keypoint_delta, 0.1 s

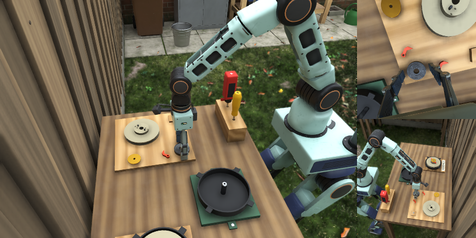R 3 708 677, 1 100 0, -17 1 98, 79. Base. Camera 1603, -1 65 76, 100 1 0

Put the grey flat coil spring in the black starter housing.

R500500500494500534506500466 B500500500
